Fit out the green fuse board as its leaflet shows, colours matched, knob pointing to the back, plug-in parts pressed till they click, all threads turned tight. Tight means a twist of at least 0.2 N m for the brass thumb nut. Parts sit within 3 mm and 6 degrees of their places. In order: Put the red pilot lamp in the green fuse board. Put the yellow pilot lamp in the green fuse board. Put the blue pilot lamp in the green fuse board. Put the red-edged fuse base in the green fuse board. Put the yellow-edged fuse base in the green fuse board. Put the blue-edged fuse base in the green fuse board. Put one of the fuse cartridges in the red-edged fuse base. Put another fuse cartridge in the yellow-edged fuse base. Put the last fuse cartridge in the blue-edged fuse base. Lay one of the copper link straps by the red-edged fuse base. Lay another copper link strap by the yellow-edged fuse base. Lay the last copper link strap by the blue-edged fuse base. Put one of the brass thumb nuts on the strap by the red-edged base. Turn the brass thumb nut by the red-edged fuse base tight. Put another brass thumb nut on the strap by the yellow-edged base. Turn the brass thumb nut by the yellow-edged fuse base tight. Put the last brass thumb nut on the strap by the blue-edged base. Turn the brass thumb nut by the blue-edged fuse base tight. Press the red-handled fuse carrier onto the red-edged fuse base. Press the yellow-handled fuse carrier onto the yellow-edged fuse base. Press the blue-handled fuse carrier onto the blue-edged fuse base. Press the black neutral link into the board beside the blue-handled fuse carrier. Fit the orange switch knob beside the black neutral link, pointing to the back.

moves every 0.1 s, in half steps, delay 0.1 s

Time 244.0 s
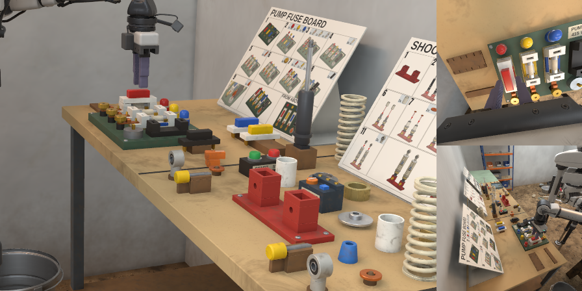C516 R460588673501600501543501410027e373544682

R597500446
R604504442
R605508440
R605510440
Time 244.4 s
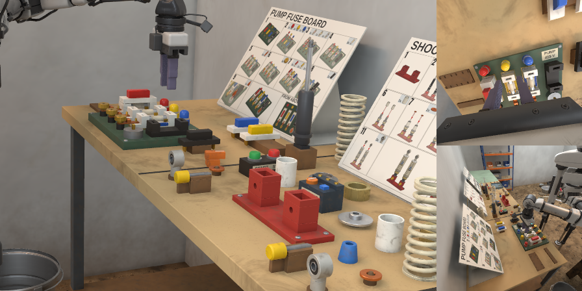C516 R481588661500600501543501410031e396542682

R606510442500502498500
R606512442
R606514442
R604516442500502500500
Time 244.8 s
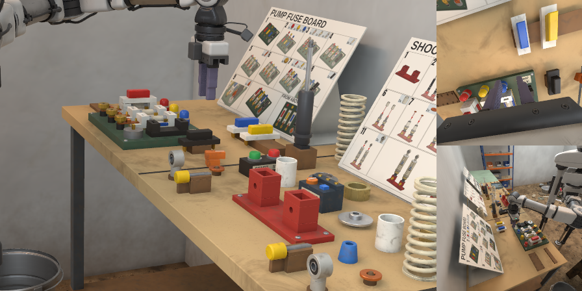C516 R504591648500600500542500409031e421542675

R595516446
R582516453
R566516465
R550516475
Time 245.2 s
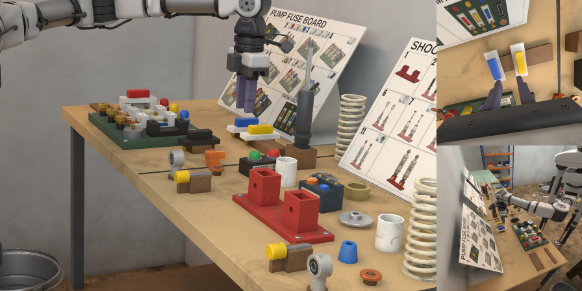C516 R523594637500600500541500409031e439543664

R530516485
R513514495
R502508500
hold
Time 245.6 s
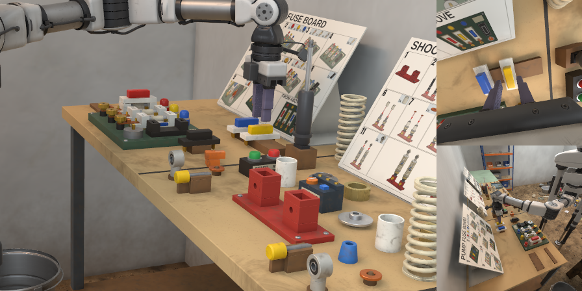C516 R529597635500600500541500409031e442544662

R500500500
hold
hold
hold
R500512500500502498500
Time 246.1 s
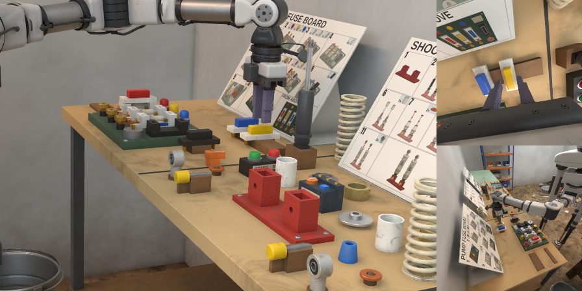C516 R529597635500600500541500409031e442544662

R500524500
R500530500500502500500
R500528500500500500469
R500520500500500500500
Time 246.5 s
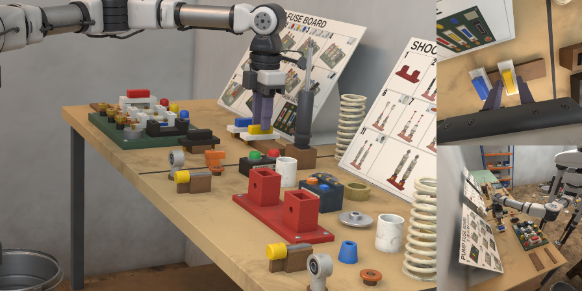C516 R529602635501600500540500408031e442546662

R498512502
R500504500
hold
hold
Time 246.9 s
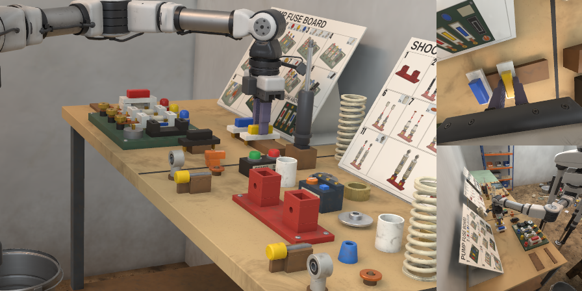C516 R529604635501600500540500408017e442548662

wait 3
R498476500
R491454504
R468438513
R442438525
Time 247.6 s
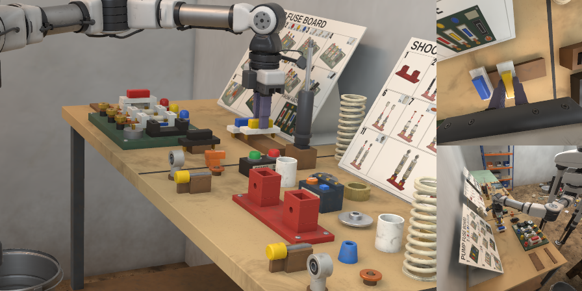C516 R527598635501600500540500408017e439544664

R419446534500498500500e428480547
R408458537
R400470540500498502500
R396478541498498502500
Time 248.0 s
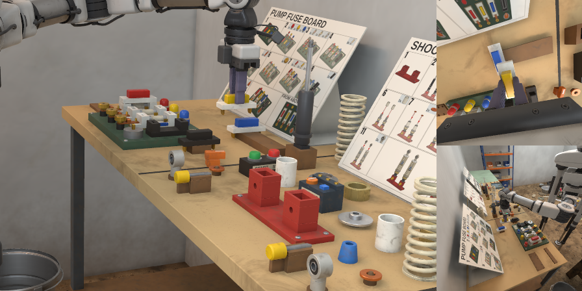C516 R510587642502600501541500409017e421540674

R396486541498498502500
R396492541
R395496542500498502500
R396502541
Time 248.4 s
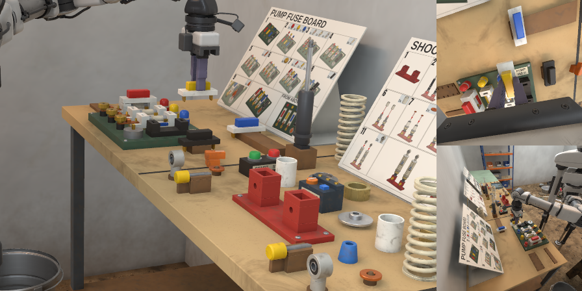C516 R490585650501600500542500409017e405539680

R402508540498498500500
R414514535498498500500
R434522527
R457526518500498502500
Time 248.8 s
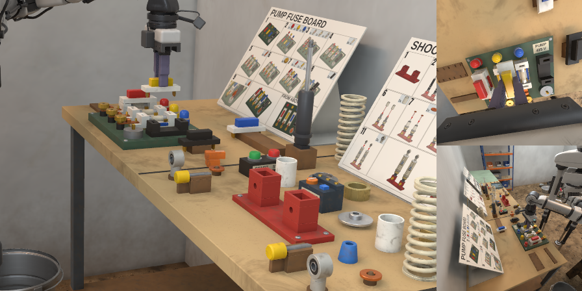C516 R468587659501600500543500410017e379543682

R479522509
R495512503
R500506500
hold
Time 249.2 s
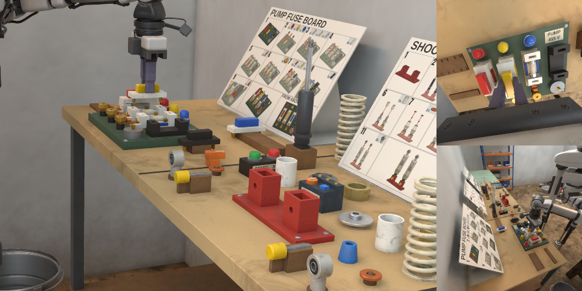C516 R464591661501600500544500410017e376545682

hold
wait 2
R500504498
R500510498
R500512500500502502500
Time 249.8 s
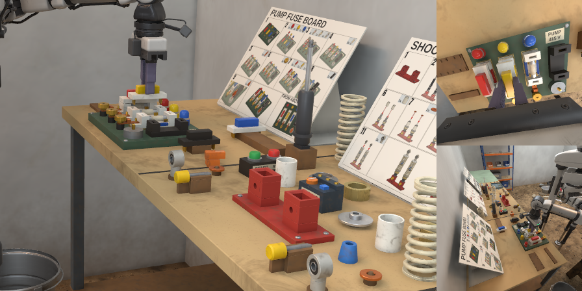C516 R464592661501600500544500410017e376545682

R500512500
R502512500502500500500
R500514500
R500514500
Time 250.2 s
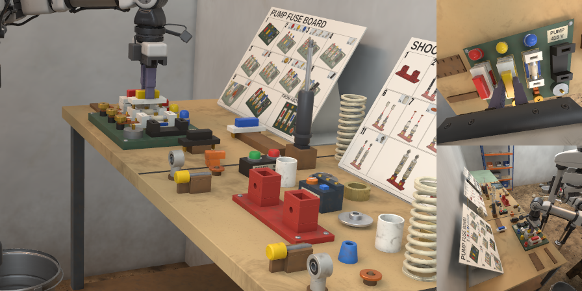C516 R464594661500600501543501410017e376546682

R500518500
R500520500
R500526500
R500530502
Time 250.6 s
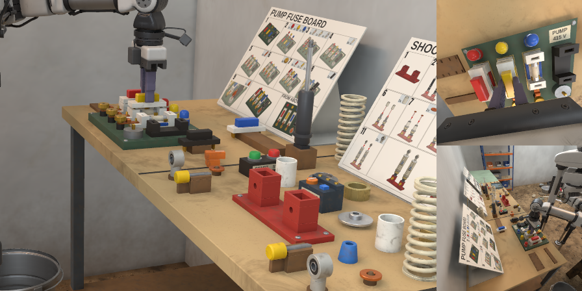C516 R464596661500600502544501410017e376547682

R500530500
hold
hold
R500518500
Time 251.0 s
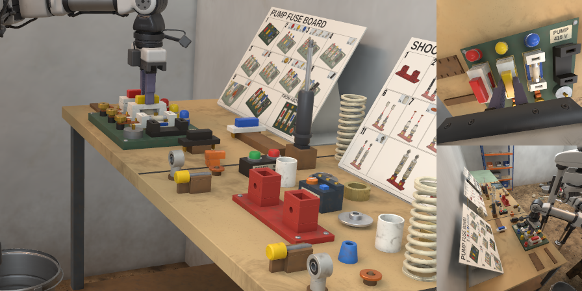C516 R464597661501600501544501410017e376547682

R500506500e500506500
R500500500e502506502
R500498500
hold
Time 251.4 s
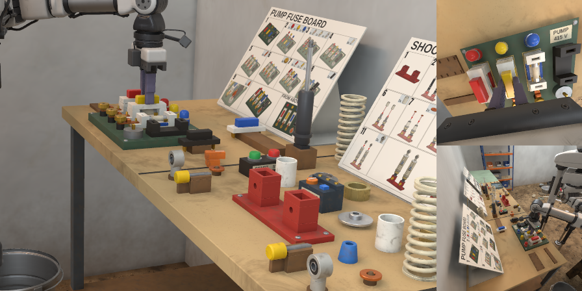C516 R464597661501600501544501410017e376548683

hold
R500498500498500500510
hold
hold
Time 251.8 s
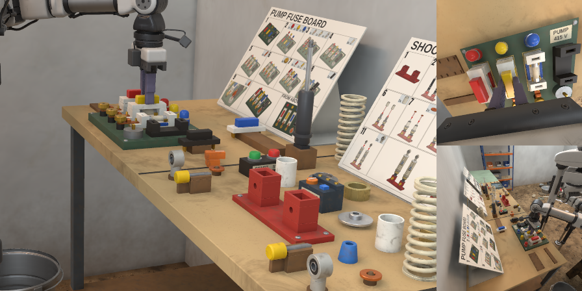C516 R464597661501600501544500410017e376548682

hold
hold
hold
R500496500
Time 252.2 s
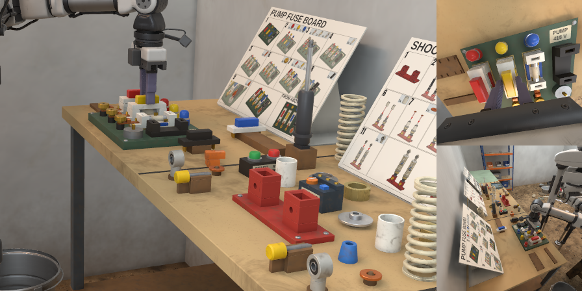C516 R464597661501600501544500410027e376548683

R500478500
R504460499500500500504
R527462494
R557474489
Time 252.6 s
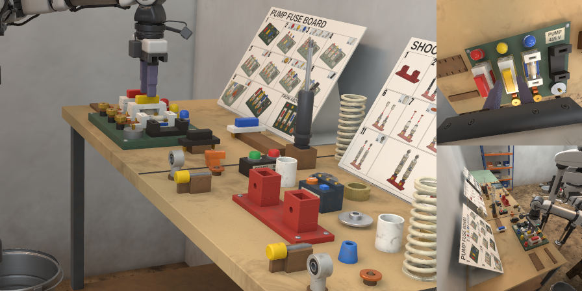C516 R466590660501600501544500410031e379545683

R584490483
R602500478
R607508476
R610510478
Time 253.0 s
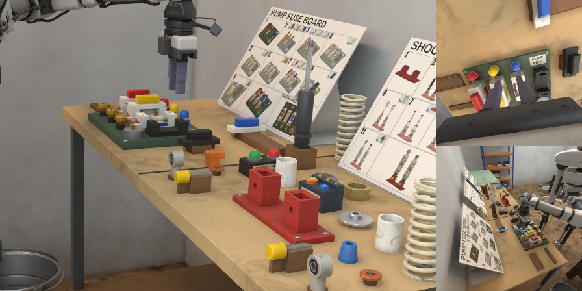C516 R487589656500600500544500410031e400542681

R610514478
R608516478
R602518480
R594520481
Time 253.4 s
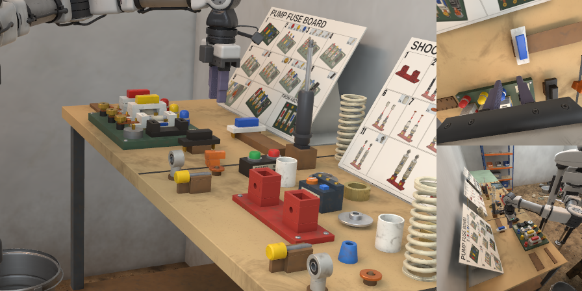C516 R507592652500600500544500410031e417542676

R575520486
R551520491
R526516496
R508512500
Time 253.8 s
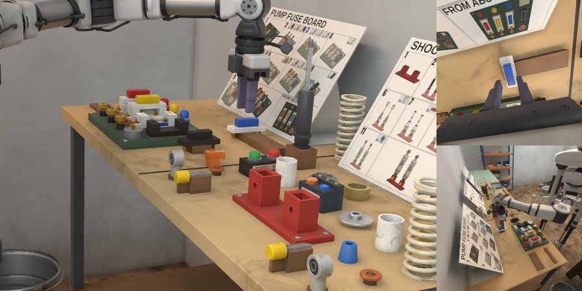C516 R521596649500600500544500410031e433544668

hold
R500502500500500498500
hold
hold
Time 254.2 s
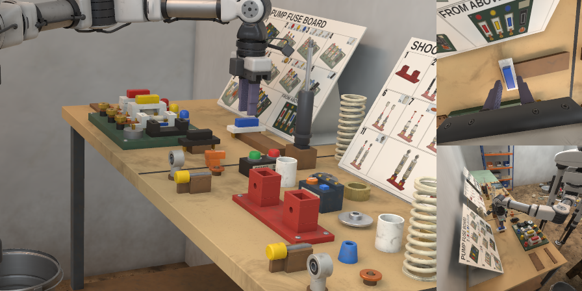C516 R522597649501600500544500410031e433545669

hold
R500512500
R500524500
R500532500
R500530500500500498469
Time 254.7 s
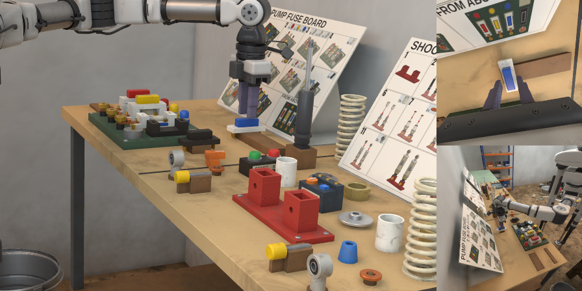C516 R522600649501600500544500410031e433547669

R500520500
R500510500
R500504500
hold
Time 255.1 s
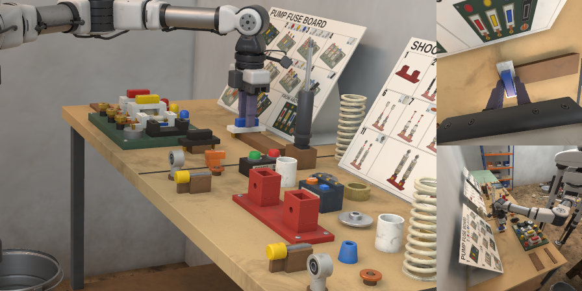C516 R522604649502600500544499410018e432548669

hold
R500482500
R494460501
R473444500e484478510
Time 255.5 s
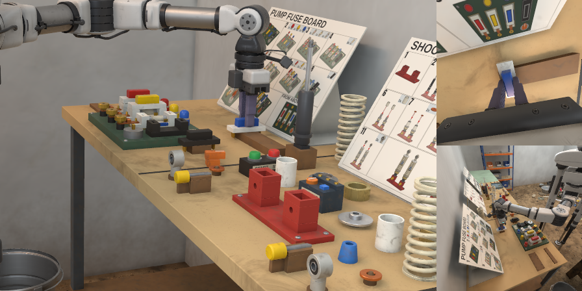C516 R522601649502600500544499410017e432546669

R451442499e464478520
R428450498e445478529
R411460497e426484535
R403470495
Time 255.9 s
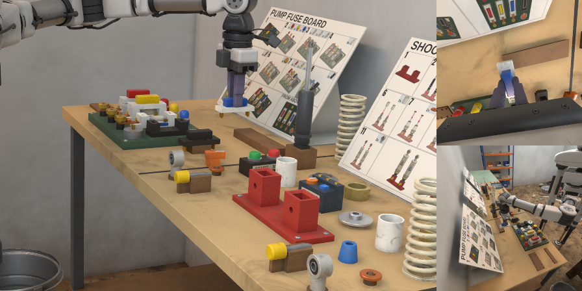C516 R510590648502600500544499410017e419542675

R401480495
R399486498
R399492496
R405500496500500502500
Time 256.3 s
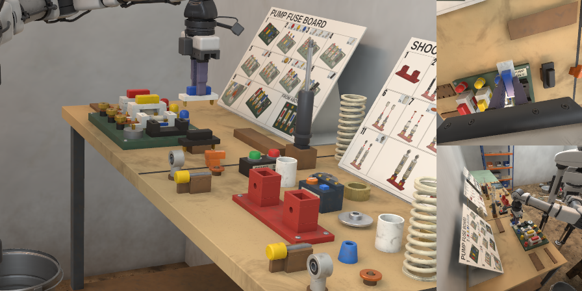C516 R491587648502600500544499410017e405541680

R415506496
R438514497
R459518499
R479518498
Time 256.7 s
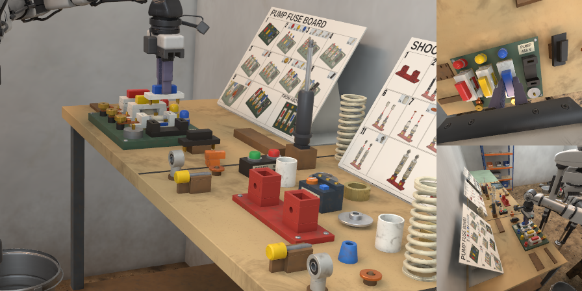C516 R472588647502600501544500410017e388543683

R492512500
hold
hold
hold
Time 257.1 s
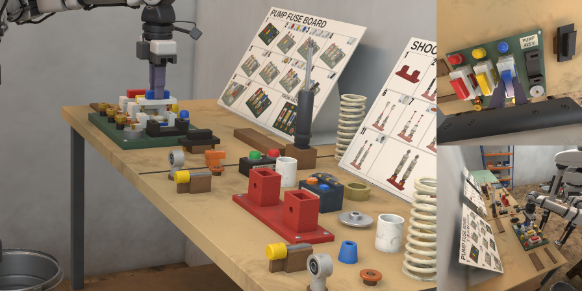C516 R470590647502600501544500410017e387544683

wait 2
R502506498500500502500
R502512498
R502512498
R500510500
R500512500
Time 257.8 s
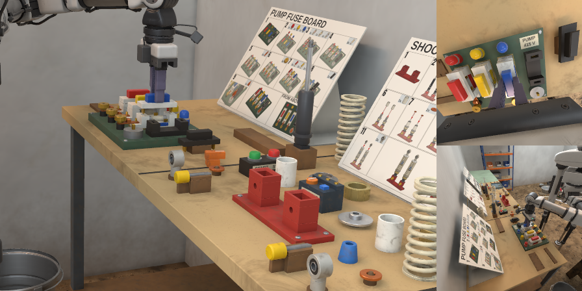C516 R471593646501600501544500410017e388545683

R500514500
R500514500
R500520500
R500522500
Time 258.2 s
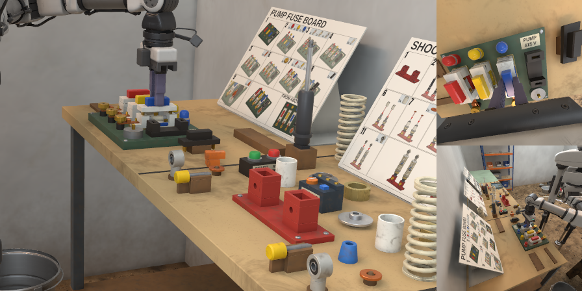C516 R470595646501600501544500410017e387546683

R500526500
R500530500
R500530500
hold
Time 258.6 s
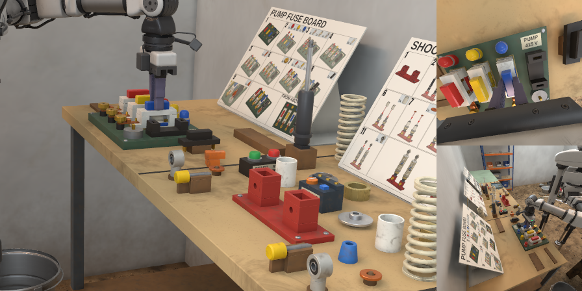C516 R470596647501600501544500410017e387547683

hold
R500518500
R500506500
R500502500
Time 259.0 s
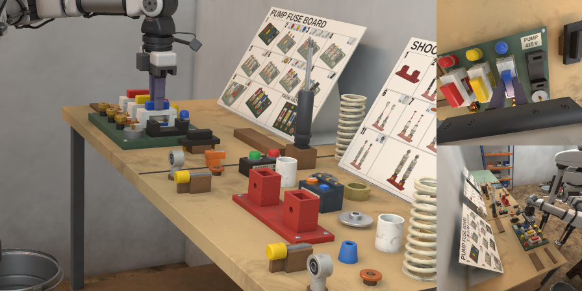C516 R470596647501600501544500410017e387547683

R502498500
hold
hold
R500498500500500500510
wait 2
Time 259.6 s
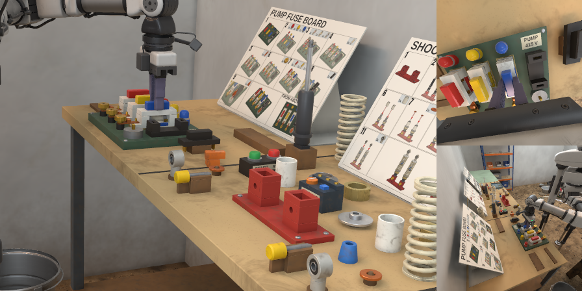C516 R470596647501600501544500410017e387546683

hold
hold
hold
R500490500
R500470500
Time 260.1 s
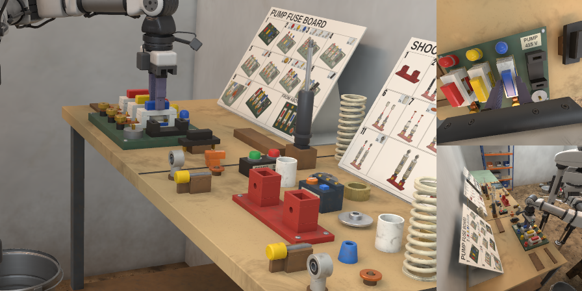C516 R470596646501600501544500410027e387546683

R506460490
R519466475
R538478457498500502504
R554492439
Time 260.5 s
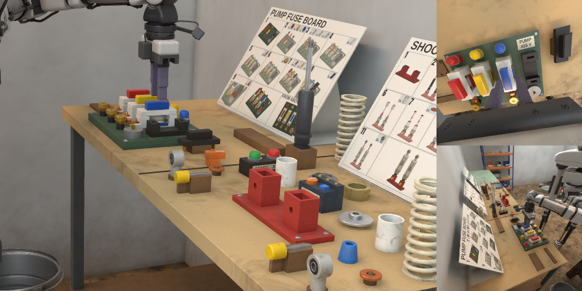C516 R472589644501600501544500410027e390542682

R562506427500500500500e591500484
R563514423
R560520427
R557524434
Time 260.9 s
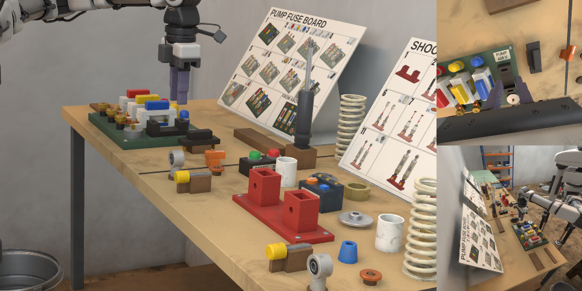C516 R486590627500600501544501410031e414541677

R546526447
R533526462
R518522478
R508516490
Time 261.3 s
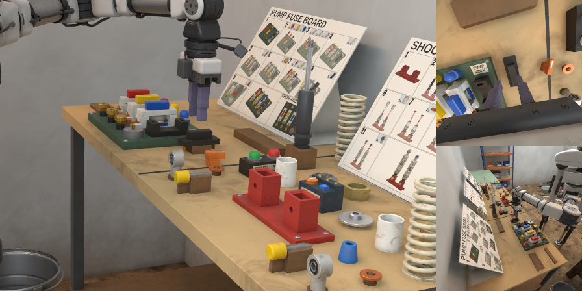C516 R495596617500600501544501410031e424543673

R502508500
hold
hold
hold
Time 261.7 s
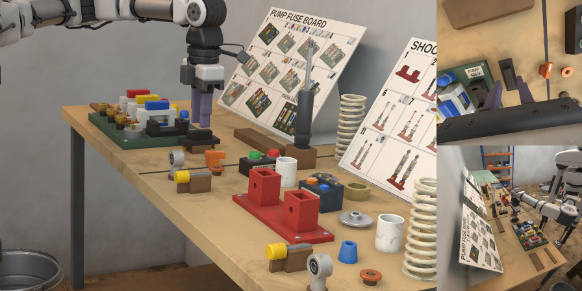C516 R496597617501600501544500410031e425543673

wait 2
R498512500
R498524500
R498532500
R500530500498500500469
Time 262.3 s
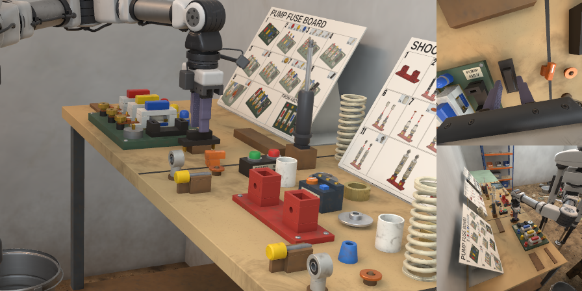C516 R495601617501600501544500410031e424546673

R500520500
R500510500
hold
hold
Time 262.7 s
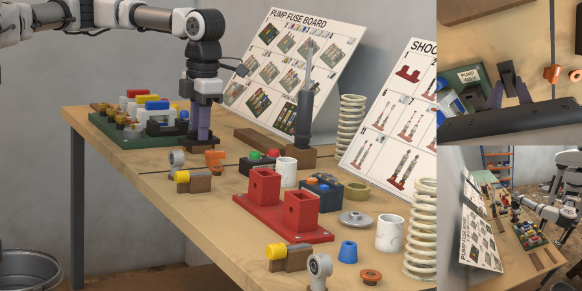C516 R495604617500600500544500410020e424547674

hold
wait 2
R495480505
R486458511
R471440525
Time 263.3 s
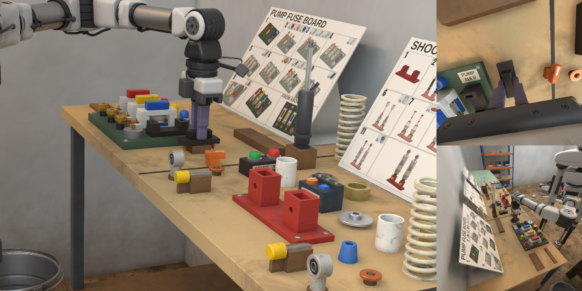C516 R495601618500600500544500410017e422545674

R455436537e445478520
R443448549
R438466553
R446486545
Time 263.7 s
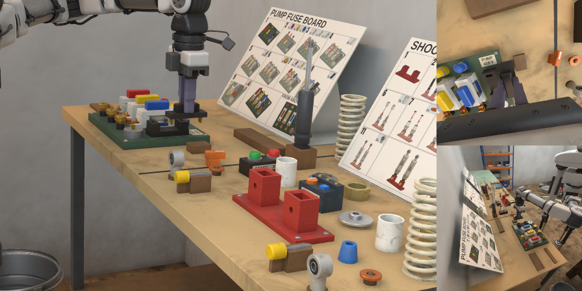C516 R485590626501600500544499410017e408541679

R462506531
R481512516
R495510505
hold
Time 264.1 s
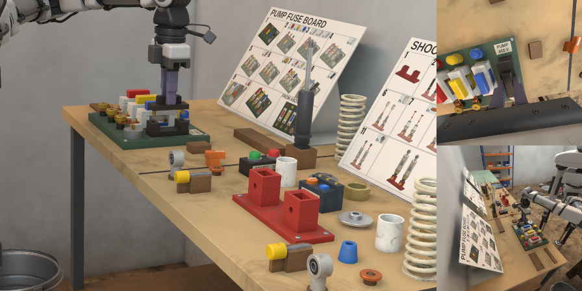C516 R478590632500600500544500410017e401543681

hold
R500500500
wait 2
R500506500
R502514500500498502500
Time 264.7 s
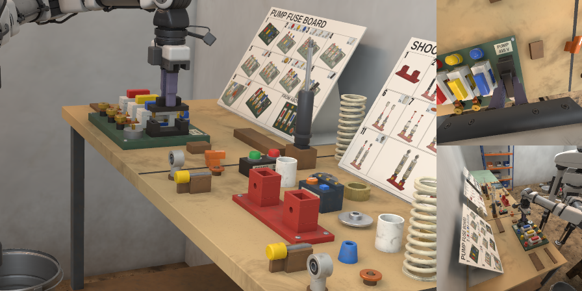C516 R478591632500600500544500410017e401543681

R502514500
R500510500
R500512500
R500514500
